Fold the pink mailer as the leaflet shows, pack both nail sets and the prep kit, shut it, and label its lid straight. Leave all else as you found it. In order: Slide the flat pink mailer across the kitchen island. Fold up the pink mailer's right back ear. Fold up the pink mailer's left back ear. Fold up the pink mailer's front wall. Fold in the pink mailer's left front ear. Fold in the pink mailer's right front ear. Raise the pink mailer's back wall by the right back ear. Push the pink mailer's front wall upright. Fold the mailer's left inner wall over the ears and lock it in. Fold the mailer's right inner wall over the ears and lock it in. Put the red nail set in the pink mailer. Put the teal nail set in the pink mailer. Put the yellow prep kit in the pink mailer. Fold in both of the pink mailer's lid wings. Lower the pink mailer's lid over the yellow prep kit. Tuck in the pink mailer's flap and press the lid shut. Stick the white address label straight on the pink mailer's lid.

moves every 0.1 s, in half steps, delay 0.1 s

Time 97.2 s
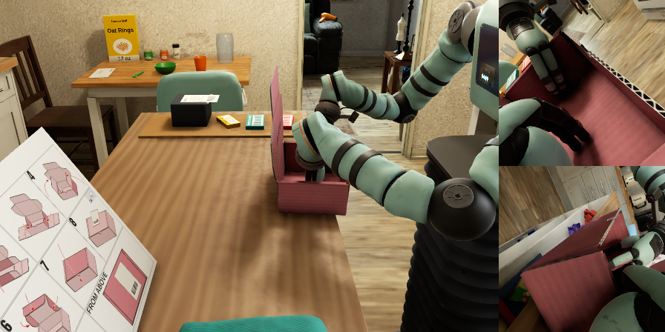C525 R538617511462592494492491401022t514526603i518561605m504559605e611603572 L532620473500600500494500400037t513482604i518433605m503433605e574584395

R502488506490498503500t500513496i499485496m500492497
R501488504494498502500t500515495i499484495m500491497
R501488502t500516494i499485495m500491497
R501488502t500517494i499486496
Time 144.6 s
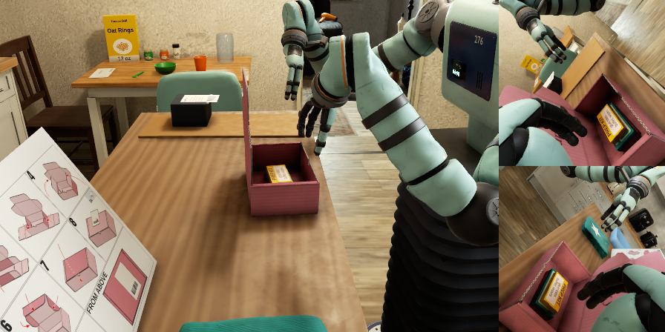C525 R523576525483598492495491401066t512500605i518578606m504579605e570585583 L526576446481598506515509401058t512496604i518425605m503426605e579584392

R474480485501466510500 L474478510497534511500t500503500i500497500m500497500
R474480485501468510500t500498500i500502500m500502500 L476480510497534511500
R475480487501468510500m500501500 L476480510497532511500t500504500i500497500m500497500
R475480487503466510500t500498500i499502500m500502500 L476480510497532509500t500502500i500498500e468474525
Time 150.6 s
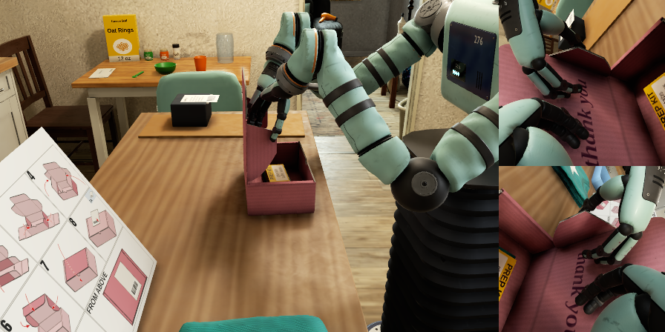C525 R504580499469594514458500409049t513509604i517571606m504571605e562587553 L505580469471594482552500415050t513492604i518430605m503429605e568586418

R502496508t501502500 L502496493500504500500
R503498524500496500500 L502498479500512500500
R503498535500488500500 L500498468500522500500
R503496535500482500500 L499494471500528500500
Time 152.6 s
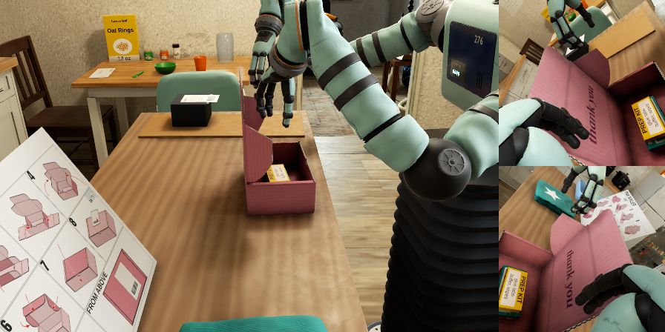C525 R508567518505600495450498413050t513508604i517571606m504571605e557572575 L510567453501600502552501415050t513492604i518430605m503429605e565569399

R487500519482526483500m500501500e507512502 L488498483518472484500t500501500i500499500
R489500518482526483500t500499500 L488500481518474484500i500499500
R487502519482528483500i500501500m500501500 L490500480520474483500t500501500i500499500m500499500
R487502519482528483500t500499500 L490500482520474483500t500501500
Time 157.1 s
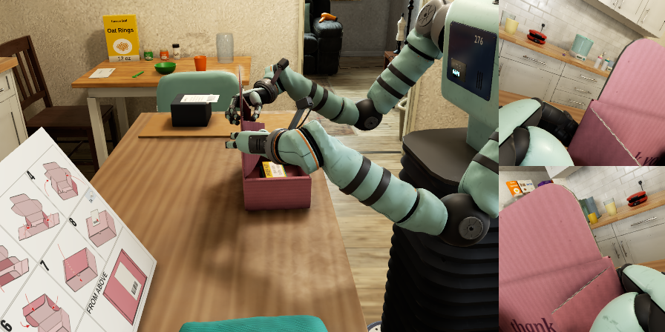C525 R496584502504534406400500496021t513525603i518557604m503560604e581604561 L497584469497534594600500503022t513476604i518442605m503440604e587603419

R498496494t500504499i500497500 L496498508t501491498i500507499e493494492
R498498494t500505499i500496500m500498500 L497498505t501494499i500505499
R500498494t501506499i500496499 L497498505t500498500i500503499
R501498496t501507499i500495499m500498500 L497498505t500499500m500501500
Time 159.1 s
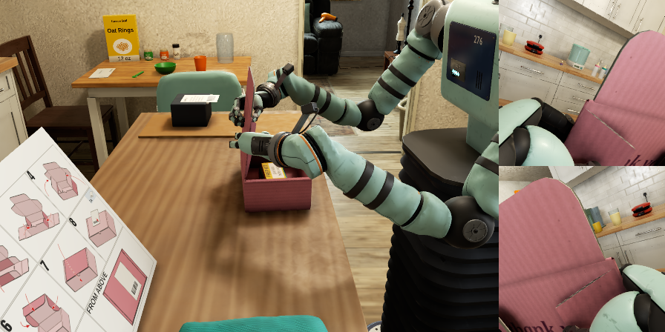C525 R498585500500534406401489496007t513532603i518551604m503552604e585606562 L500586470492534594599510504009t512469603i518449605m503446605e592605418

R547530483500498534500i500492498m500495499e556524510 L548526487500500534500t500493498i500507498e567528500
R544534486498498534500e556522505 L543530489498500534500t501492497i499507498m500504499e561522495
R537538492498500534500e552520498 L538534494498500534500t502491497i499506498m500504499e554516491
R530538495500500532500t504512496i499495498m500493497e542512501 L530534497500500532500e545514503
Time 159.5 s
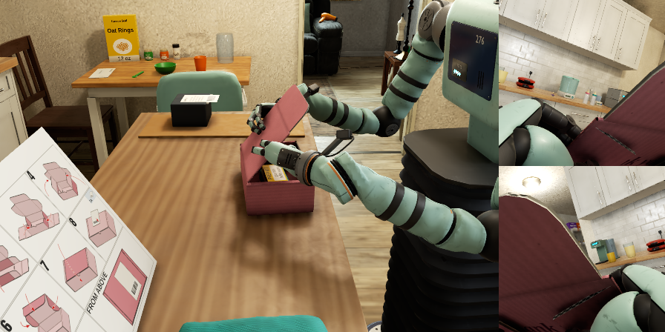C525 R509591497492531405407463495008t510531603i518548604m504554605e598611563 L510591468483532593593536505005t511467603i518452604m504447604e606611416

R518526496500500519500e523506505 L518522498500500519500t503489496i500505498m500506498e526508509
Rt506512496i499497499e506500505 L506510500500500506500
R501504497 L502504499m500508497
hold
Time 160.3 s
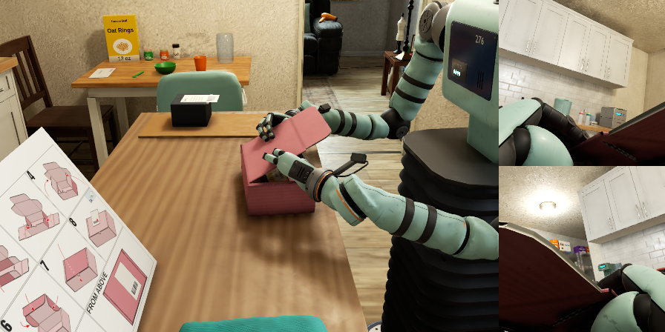C525 R513595497489529405414449495009t510531603i518549604m504557605e603613565 L514596467480530593586550503006t511467603i518453604m504445605e612613415

R509496508506490498500t505505499m499493498 L510496493497510499500t499500500i500499500m500499500
R507496510503490497500t501502500i500499500m500497499 L510496491497510499500t499501500i500499500m500498500
R506498513503488497500t499500500i500499500m501500500 L508496491497510499500t500500499i500501500m499500500
R503498524506488498500t499499500i499500500m501501500 L505496488496510499500t501499500i500501500m499500500
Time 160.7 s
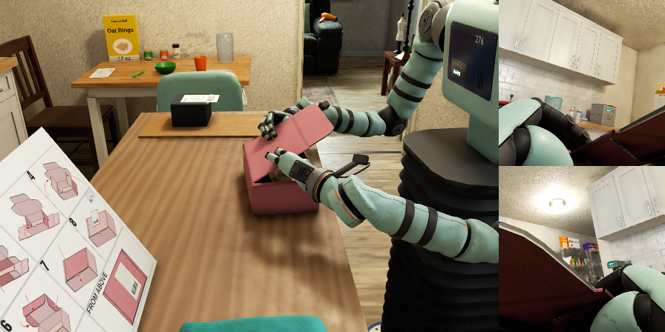C525 R514595498495530405415449489010t511531604i518550605m504557606e602612568 L516595466486531594587550496010t510469603i518451604m504443605e611612412

R501498537508488499500t499500499i499498499m500499499 L503496484494512500500t501500500i500499500m500498500
R500498546508488499500t500500499i500498499m500499499 L503496482492514501500t501501499
R499498549508488499500t500499499i500500499m500501499 L502496480494512500500t501500499i499499499
R499496551506490500500t500498499i500501499m500502499 L502494472496510499500t501505500i500497500
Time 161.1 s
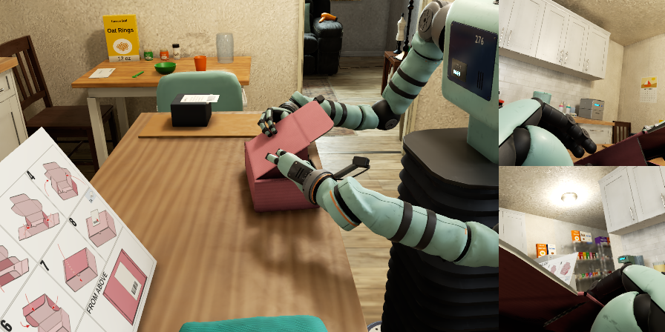C525 R514595506504535407416451477014t509529603i518552605m505559605e598607577 L517595462496536593586549485013t510470603i518449604m504441605e607609406

R500492552504492501500t500498500m500502500 L503490463496508499500t501506501i500496501m500501500
R500488559 L503486451t502506501i500496501m500503500
R500486559 L503484444i500497501
R499488538t501501500 L503488463t501502501
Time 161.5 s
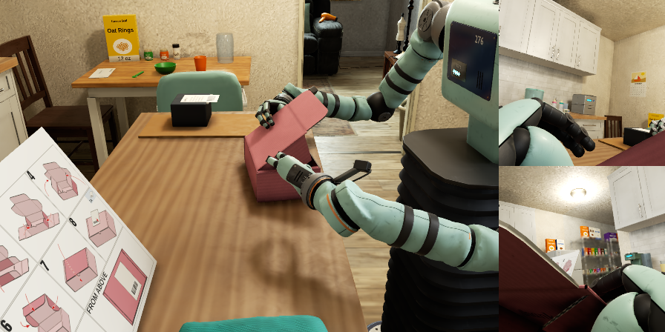C525 R514594516508538408417451472020t509525603i518555605m505561605e597605582 L517594455500538592585548480019t512476604i518446605m504442605e606606400

R502494514t501502500i499496500m500499500
Ri499496499m500497500 L502498499i500499500
Rt500503499m500496500
Ri500495499
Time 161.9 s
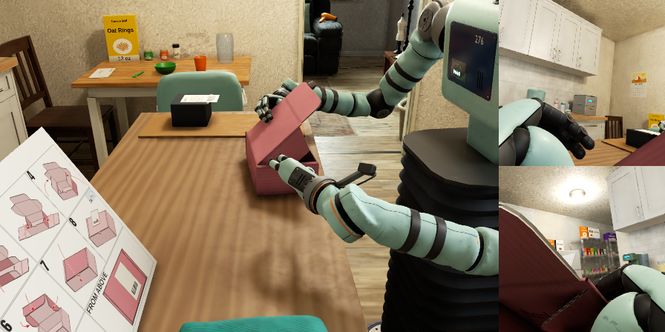C525 R514593521508538408417451472020t510525604i517556605m505560605e598604585 L517593450500538592585548480021t512478604i518444605m504444605e607605398

Rt500503499i500495499m500497500
Rt500503499i500495499
Rt500503499m499497499 L501498502
Rt500503499
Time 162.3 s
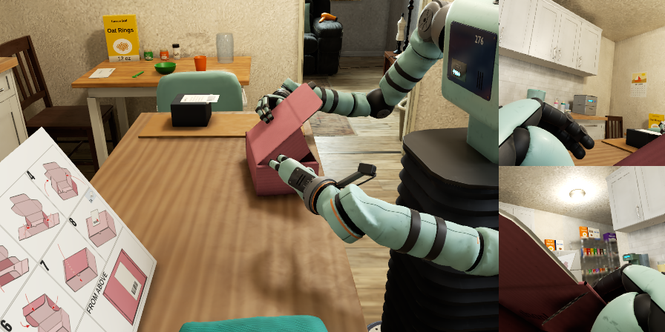C525 R514593521508538408417451472017t510526603i517554605m505558606e598604585 L517593450500538593585548480021t512478605i518443605m504444605e607605398

Ri500496498
Rt500503500i500496499
Rm500498500
hold
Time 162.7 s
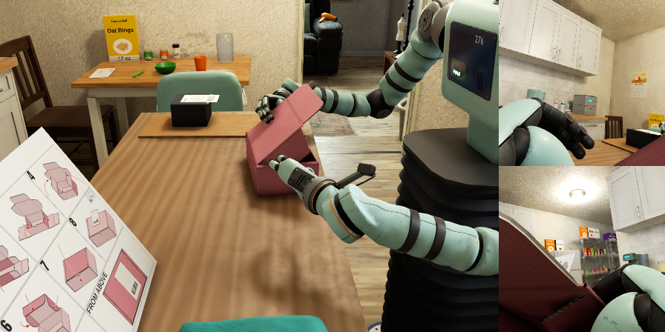C525 R514593521508538408417451472015t510527603i518553604m504557605e598604585 L517593450500538593585548480021t512478605i518443605m504444605e607605398

R501498502504496501500t501496500i500502500m500501500
R502498506513488500500t502493501i500504500m500502500
R504498507517486501500t502492501i500505500m500503500
R504498507515486501500t503491500i500507500m500504499
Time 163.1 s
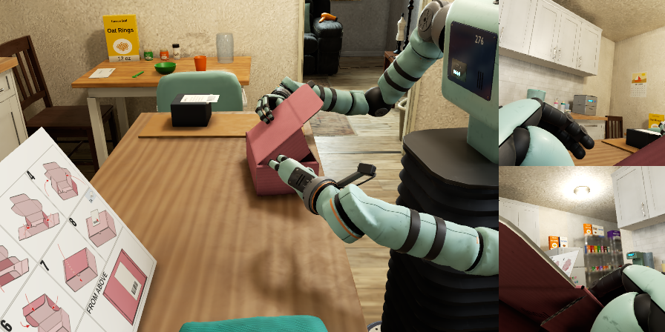C525 R514593522513544411419453465023t511522604i518556605m504559605e594600588 L517593450500538593585548480021t512478605i518443605m504444605e607605398

R504498507513488500500t503493500i500506500m499503499
R504498507511492501500t503492500i500507500m499505499
R506498506509492501500t502493500i500506500m499504500
R506496506511492501500t502493500i499507500m499504500
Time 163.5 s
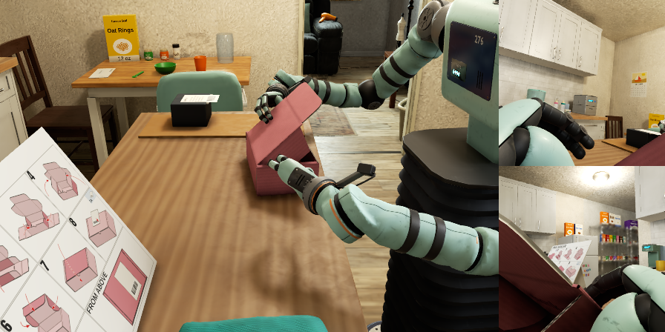C525 R515593523519551416423455455038t513514604i518564605m504566605e592598590 L517593450500538593585548480021t512478605i518443605m504444605e607605398

R504498507511492501500t501492500i499508500m500505500
R504498507511490501500i500505500m500504499
R504496505513490500500t499495499i500503500m500505499
R502496508515488500500t499500500
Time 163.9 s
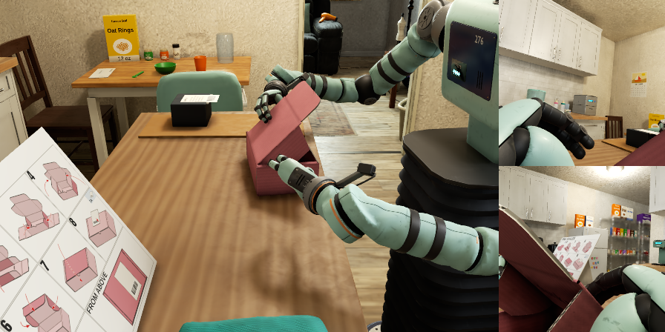C525 R516594525524557422426458447056t514505604i517573605m503574605e589594593 L517593450500538592585548480021t512478605i518443605m504444605e607605398

R502496508515486501500t499499500i500503500m500505500
R503494510517486501500
R502494508517486501500t499497501i500503501m500503501
R501494508518486503500i500502501m500500501
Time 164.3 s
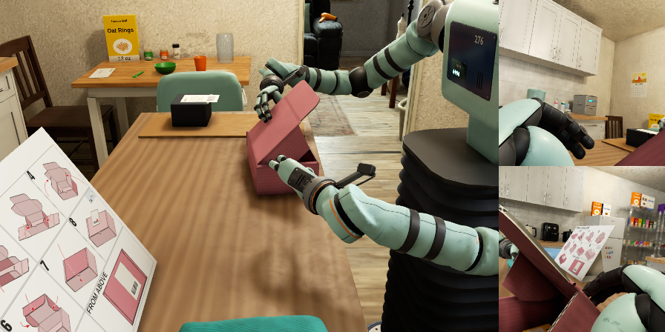C525 R516593527531566432432465435063t513503604i518577605m503579604e584589595 L517593450500538593585548480021t512478605i518443605m504444605e607605398

R499492511515486501500t500497500i500502500m500500501
R497488516513488500500i500501500
R495480523509494501500
R494468533i500499501
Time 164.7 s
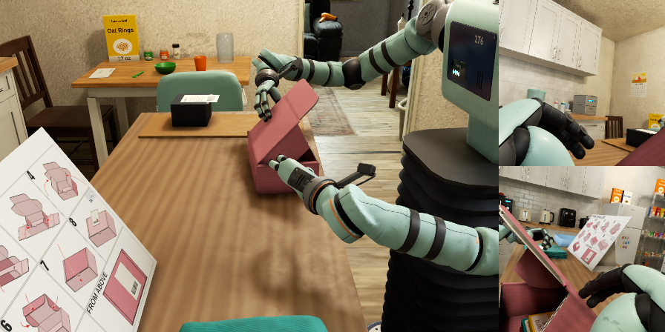C525 R515592530537574444440473425069t513499605i518582605m503581606e578581597 L517593450500538593585548480021t512478605i518443605m504444605e607605398

R499458551
R507448567i500498500
R510454558500498500500
R507476527
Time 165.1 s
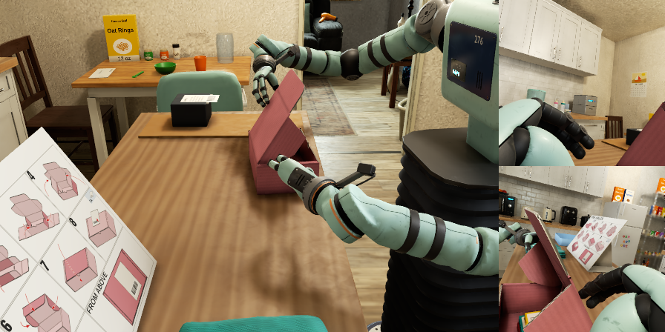C525 R515583542536575445440473424068t513499604i518580606m503580606e579574604 L517593450500538592585548480021t512478605i518443605m504444605e607605398

R502492506
hold
hold
hold
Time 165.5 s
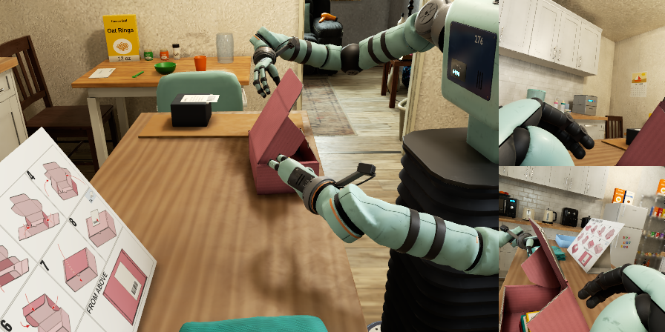C525 R515581544537575445441473424068t513499604i518580605m503580606e579574604 L517593450500538592585548480021t512478605i518443605m504444605e607605398

hold
R503498497
hold
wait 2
R504476501509500501500t500501500i500499500m500501500 L492492513490498488500t500503500i500498500m500497500
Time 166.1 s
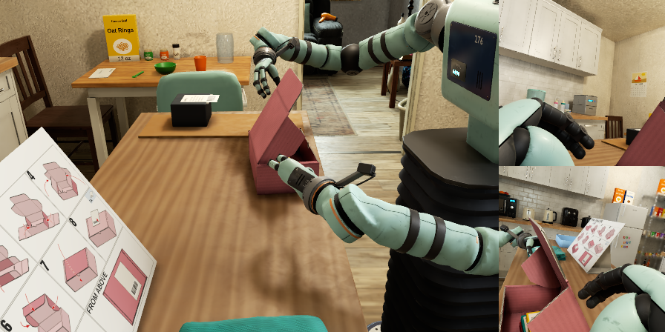C525 R515582544537575445441473424068t513499604i518580605m503580606e579574604 L517593450500538592585548480021t512478605i518443605m504444605e607605398

R507456502517500501500t500505501i500497501m500499500 L484488528481496474500
R509450501520500502500t500502500i500498500 L481484531478494471500t500504500i500496500m500496500
R507450502520500502500t500504500i500496500m500493500 L479486532478492471500i500498500
R507450502520500502500m500496500 L479486532478494471500t501504500i500496500m500496500e445458484
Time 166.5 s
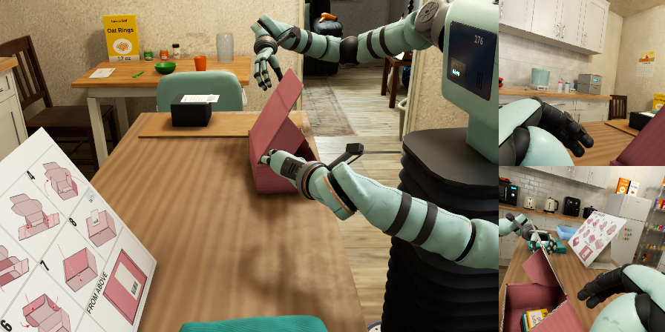C525 R516575544536580453441480422064t513502605i518578606m503580606e578567606 L514592455504548588592532478027t512480605i518441605m504441605e601599392

R506450500520500502500t500506500i500495500m500494500 L479488532480494471500t501502500i500498500m500498500
R507454496520498502500t500504500m500495500e480462498 L479488532478494471500t500505500i500495500m500495500
R506458492518494503500t500504500i500494500m500495500 L479488532478494471500t500502500i500498500m500498500
R505464484516490505500t500503500i500496500m500495500 L481490531478492471500t500505500i500495500m500495500
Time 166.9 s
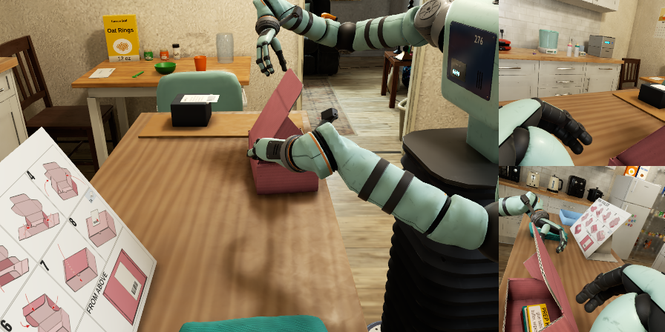C525 R517565545535587466442492419054t513507605i518573606m503573606e575557608 L509590462512559580598508479034t513484605i518437605m504437605e589590390

R505470475514488506500t500504500i500496500m500495500 L481490531478492471500t500502500i500498500m500499500
R504478461511482507500i500496500 L480492529480494471500t500506500i500495500m500495500
R503486449507476508500t500499500i500500499m500499500 L480492529480494471500t500502500i500498500m500498500
R499492437506470511500t500505499i500496499m500497499 L482492529478494471500t500506500i500495500m500495500
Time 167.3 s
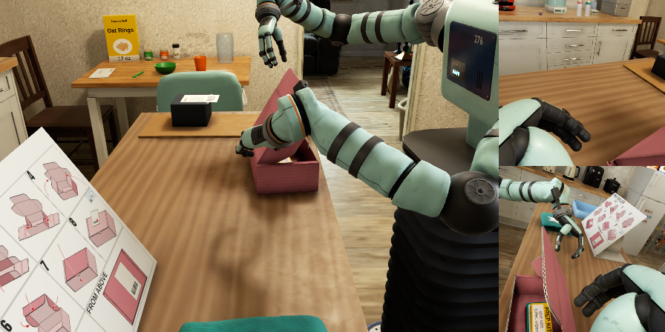C525 R517559540534592479450498413044t513510605i518568606m503567606e569551604 L504589469523567571597482485042t513488605i518433605m504433605e575578393

R499498431504466511500t500501500i500499500m500499500 L482494531478494471500t500502500i500498500m500498500
R500502429502464512500t500504499i500497500m500498499 L485496532478494471500t500506500i500495500m500495500
R500502429502466512500t500501500i500500501m500501500 L487496533477496474500t500502500i500498500m500498500
R502500428504466511500 L491498543476502476500t500504500i500496500m500496500
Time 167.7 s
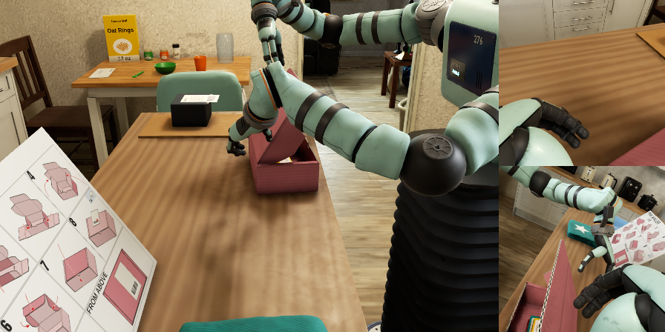C525 R516559526530595490474498404040t513513604i518565605m503565605e559551593 L500589475536571561591459494051t512492605i518429606m504429605e563567402

R501500430504466511500i500501500m500501500 L495502552472506479500
R500502433501468510500 L500504561469510482500
R502502439501472510500e471502436 L504506566470512484500
R504498465502482508500e484504457 L505508568470512486500
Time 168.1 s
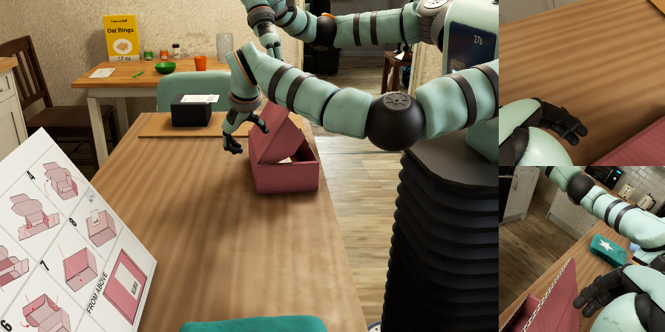C525 R516561509523597500502499400040t513513604i518566605m503566605e550550576 L498590487553574541581442501058t512496605i518425606m504425605e552553425

R503496489e495502483 L505506561473512488500
R504496501498500501500 L506502538483508493500
L506500513493502498500
hold
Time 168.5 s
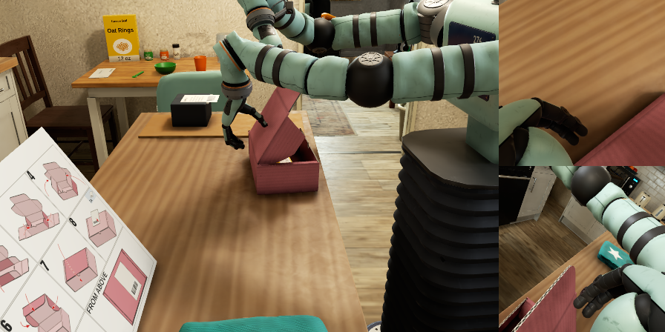C525 R516561506521598501508500400040t513513604i518566605m503566605e549550574 L499592497562575526576435505058t512496605i518425606m504425605e551547443

hold
hold
hold
L506496498
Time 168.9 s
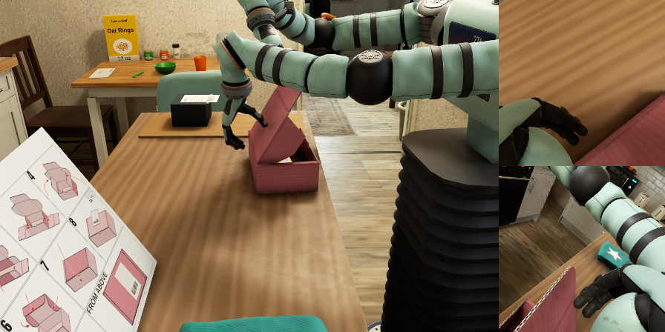C525 R516561506521598501507500400040t513513604i518566605m503566605e549550574 L499592497561575525576435506058t512496605i518425606m504425605e551547444

L505496496
hold
L505496496
hold
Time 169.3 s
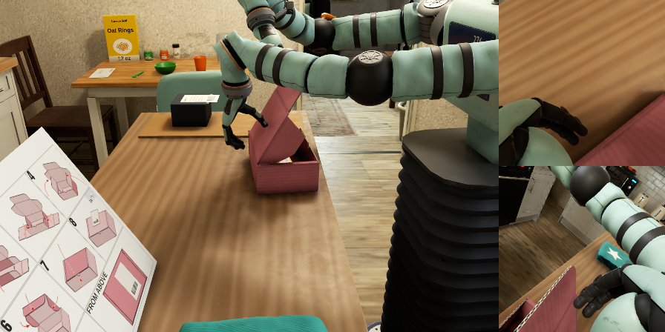C525 R516561506521598501507500400040t513513604i518566605m503566605e549550574 L499592497561575525576436506058t512496605i518425606m504425605e551547443

hold
R527512500 L508498498
R553528502 L514502498
R562536503501500504500 L516512499
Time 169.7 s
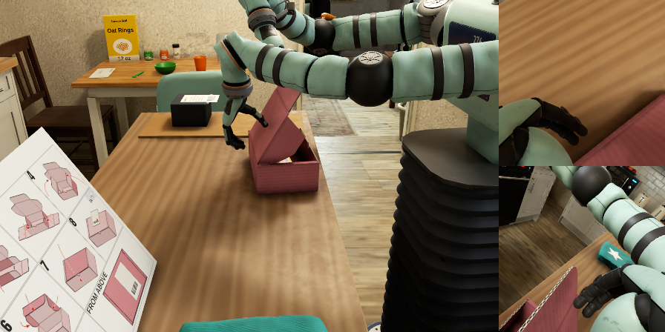C525 R518562506521598501507500400040t513513604i518566605m503566605e550552576 L499592497561575525576436506058t512496605i518425606m504425605e551548443

R560540504500498506500 L515520500
R558544503500498506500 L512522498
R555544501500500506500 L511524496
R551548501499500509500 L510524497
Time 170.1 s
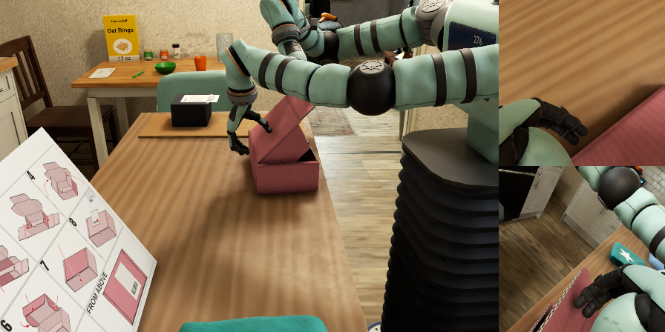C525 R531571508516599501508500400040t513513604i518566605m503566605e556561583 L502596497561575525576436506058t512496605i518425606m504425605e551551440

R545554503499500509500e536558514 L506524498
R540558502501500508500e536560507 L506522498
R536558501501500508500 L506522498
R530562501499498511500 L506520498
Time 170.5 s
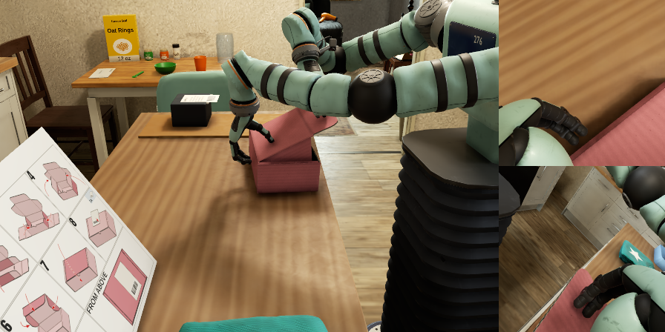C525 R540584508509600500507500400040t513513604i518566605m503566605e563573587 L503602497561575525576435506058t512496605i518425606m504425605e552554440

R523564501499498511500i501499500 L506520498
R521564500501500508500 L508516499
R518560498501500508500e544552492 L508512499
R514554498e539546490 L508506498
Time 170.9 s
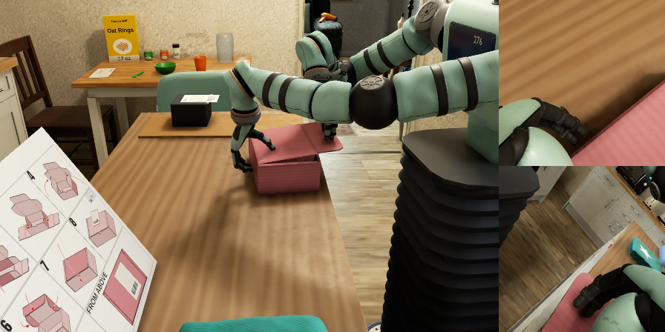C525 R545598509502600500508500400040t513513604i518566605m503566605e573584589 L503607497561575525576435506059t512496605i518425606m504425605e553557440

R510548499i499500500e532534490
R506548500 Lt500498500
R502548499m500502502 Lt500497500
R497548499
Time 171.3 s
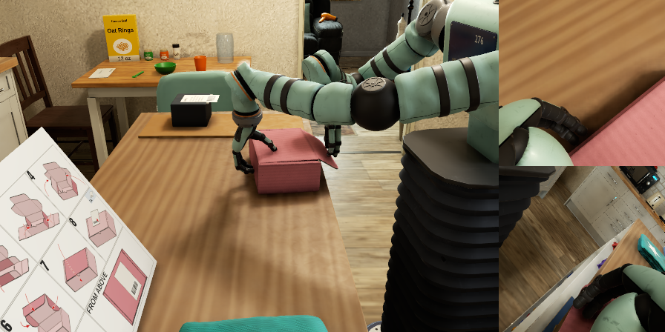C525 R547610509500600499508499400039t513513604i518565605m504564604e582594587 L504608497561575525576435506060t513497604i518425606m504425605e553558440

R496542499m500503502 Lt500497500
R497526499m500503502 Lt499497500
R497508499
Rm499501501
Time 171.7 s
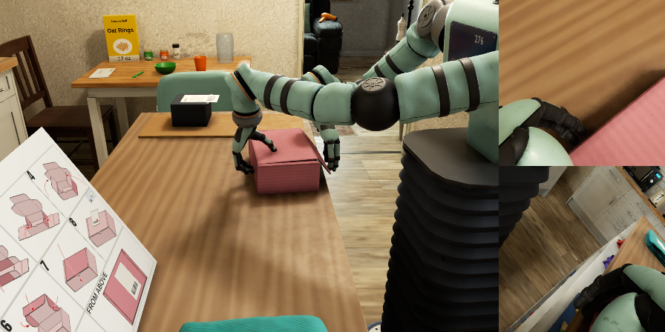C525 R547618509500600499508499400040t513513604i517565605m505567606e585597585 L504608497562575525576435506059t513497604i518425606m504425605e553558440

Rm498500501 Lt499496500
R500494500m498499500 L504498499
R500482500 L504490499
R497468499e482488502 L503480497t499497501
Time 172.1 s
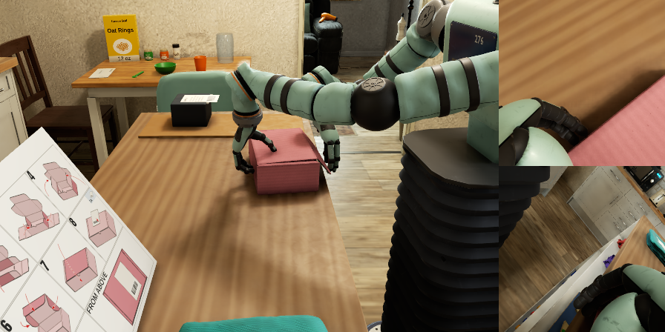C525 R547617509500600499509499400040t513513604i517565605m504567606e585597586 L504608497562575525576435506058t513496604i518425606m504425605e553558440

R497460499m498499499e477484501 L504474499
R497458499m498499499e476480503 L504474501i499502500m500504500
R494460500m498499499e476478503 L506476498t499500500m499506500
R489462499e475480500 L506478498t500497500m500502500
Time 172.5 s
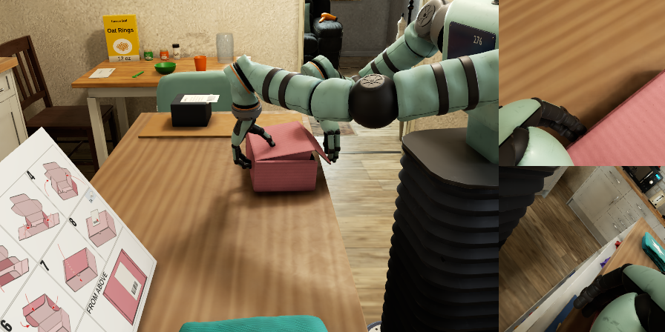C525 R546609509500600500509500400040t513513604i517565605m504566605e580592587 L504603497561575525576436506059t513493605i518423605m504421605e552555438

R484468497m498499500 L506482498t500494499i500505500m500503500
R480474498 L506486500t500495500
R476480497 L504490501
R472486498
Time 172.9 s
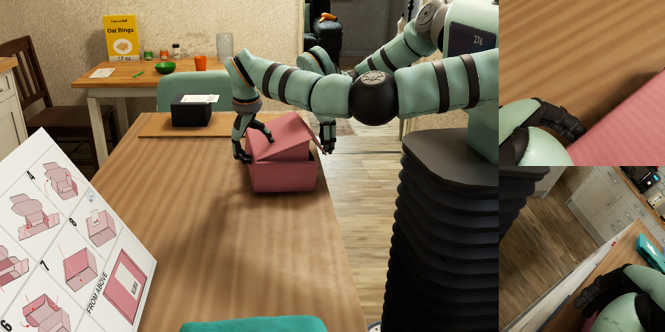C525 R543605508500600500509500400039t513513604i517565605m503565605e576589586 L504601497561575525576436506053t513488605i518424605m504421605e552554438

R476486497501502502500 L506494500t500496499i500507500m500506500
R482482497499502504500 Lt500498499m500505500
R487478498499502509500 Lt500499500i500505500
R491476499499502511500 Lt499500500i500503500
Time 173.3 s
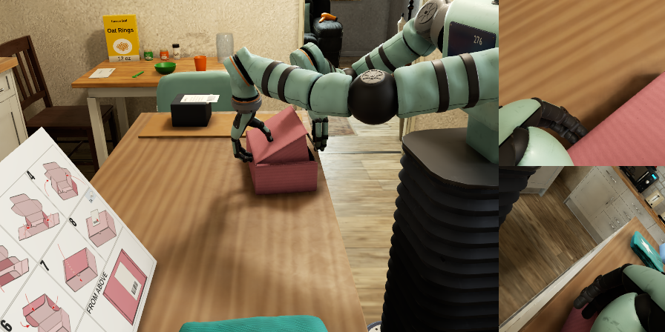C525 R539603508498600500508500400039t513513604i517565605m503565605e574588585 L504600497561575525576435506050t514488604i518427605m504424605e552554438

R489474497499502511500 Lt499501500i500501500m500501500
R485476499500502513500m499501499
R480476498499500515500 Lt499500500i500502500m500502500
R480480498499500515500
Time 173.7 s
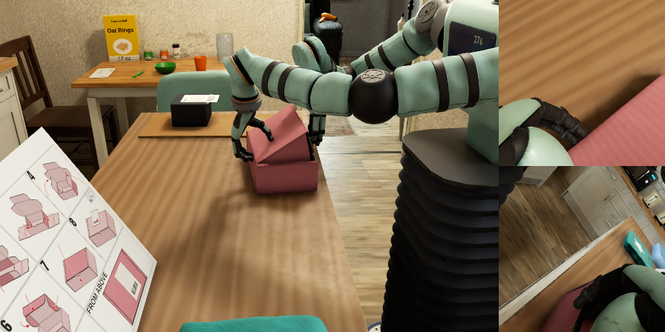C525 R536599508489599499508500400039t513513604i517565605m503565605e572587585 L504600497562575525576435506050t514489604i518428605m504425605e552554438

R489492497497502518500 L506506498
R497502499498502520500e520526491 L506516498i500501500
R504510499498500520500 L506522500
R506514498500500519500m500501501 L506524500
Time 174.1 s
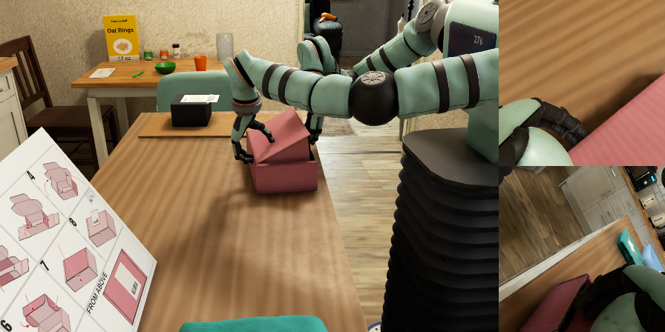C525 R534599508476597498508500400039t513513604i517565605m503565605e575589584 L504602497561575525576436506053t514493604i518429605m504426605e552555438

R502508499500502513500
L506508498
L506506498
R499494498
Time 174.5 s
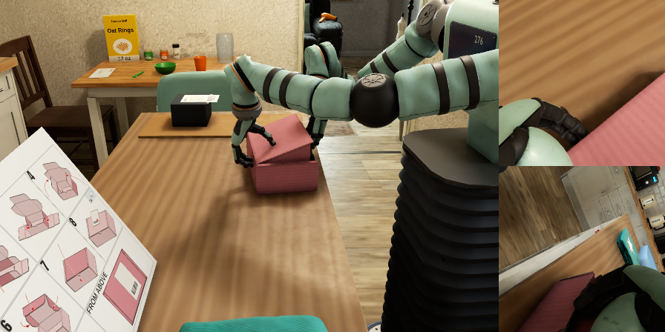C525 R534601508469595497508500400040t513513604i517565605m504566605e579593584 L504604497561575525576436506056t514496604i518428605m504425605e552556439

R501492497500500500500m498500500
R516488499500500494500
R530482501501500485500
R530468501502500479500 L506504498
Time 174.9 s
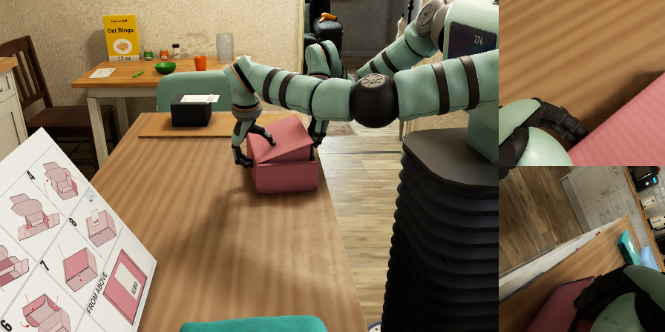C525 R537600508473596498508500400040t513513604i517565605m503566606e579593585 L504604497561575525576435506056t514495604i518428605m504426605e552556439

R523454499502500474500 L504502499t499495500
R508440499501500470500m501500500e449442504 L504502499
R493434498501500470500e446438496 L504504499
R467454496502500479500e453452485
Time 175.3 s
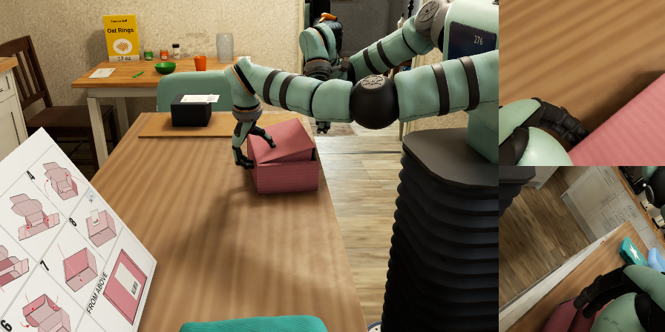C525 R540590508493600499508500400040t513513604i517565605m503566606e571583587 L504605497561575525576436506054t513494604i518429605m504426605e553556439

R446480494501500489500e467474477 L504502499
R448506494e483498474
R463526495
R482538497 L504498499
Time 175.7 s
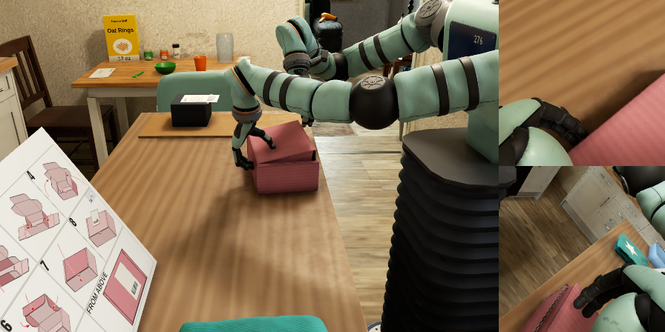C525 R530588507501600500508500400040t513513604i517565605m503566606e563576583 L504606497561575525576436506054t513494604i518429605m504426605e553557439

R496540499 L501494497
R502538499 L495480497
R504534499 L489466497t500502500i500497500m500499500
R504532499 L489468497t500503500i500498500m499500500
